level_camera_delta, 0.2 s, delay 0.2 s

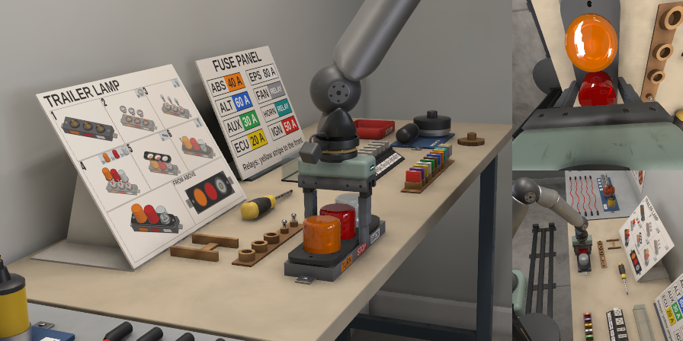R 113 392 1227, 0 100 0, -90 0 43, 73. Camera 425, -1 23 97, 100 4 0

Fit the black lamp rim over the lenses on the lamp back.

R500500500500500500512
